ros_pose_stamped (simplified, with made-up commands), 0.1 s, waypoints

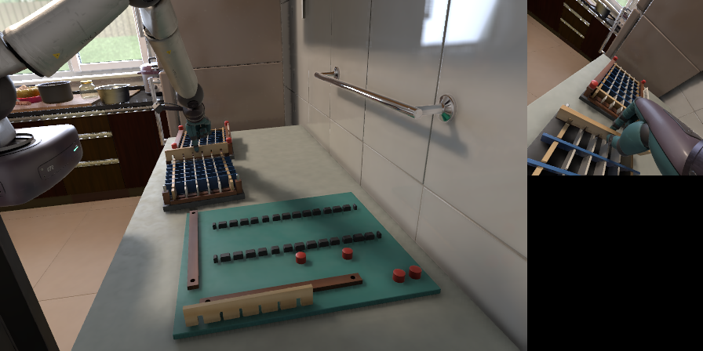R 385 440 94, -1 9 -100, 1 100 9, 0, tips 15 36 125, 16 53 126, 7 44 68, -9 40 60, -20 39 56. Base. Camera 490 -651 437, 10 91 -40, 99 -13 -6
pose: {position: {x: 0.3846, y: 0.4401, z: 0.0943}, orientation: {x: -0.005, y: -0.999, z: -0.044, w: 0.007}}
gripper: {position: 0.0000}
thumb: {thumb_x: 0.0149, thumb_y: 0.0359, thumb_z: 0.1245}
index: {index_x: 0.0164, index_y: 0.0533, index_z: 0.1259}
middle: {middle_x: 0.0066, middle_y: 0.0438, middle_z: 0.0676}
ring: {ring_x: -0.0093, ring_y: 0.0402, ring_z: 0.0603}
little: {little_x: -0.0198, little_y: 0.0386, little_z: 0.0563}
base: {forward: 0.0000, left: 0.0000, turn_left: 0.000}

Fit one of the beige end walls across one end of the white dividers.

pose: {position: {x: 0.3846, y: 0.4400, z: 0.0830}, orientation: {x: -0.005, y: -0.999, z: -0.038, w: 0.001}}
thumb: {thumb_x: 0.0161, thumb_y: 0.0462, thumb_z: 0.1215}
index: {index_x: 0.0188, index_y: 0.0418, index_z: 0.1221}
middle: {middle_x: 0.0066, middle_y: 0.0438, middle_z: 0.0675}
ring: {ring_x: -0.0095, ring_y: 0.0402, ring_z: 0.0603}
little: {little_x: -0.0195, little_y: 0.0394, little_z: 0.0559}
base: {forward: 0.0004, left: -0.0002, turn_left: 0.000}
